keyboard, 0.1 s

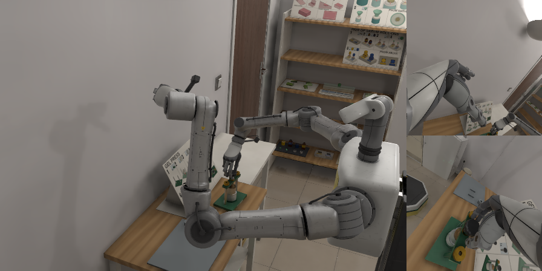R 174 1076 1778, 0 100 1, -56 1 -83, 52, tips 13 16 134, 25 85 136, 7 85 136, -10 43 71. L -61 484 1259, 39 45 80, 85 16 -50, 104, tips 9 10 133, 25 -112 135, 7 -113 135, -11 -113 131. Base. Camera 1252, 1 44 90, 100 -3 0

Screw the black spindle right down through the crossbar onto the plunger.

R> q12
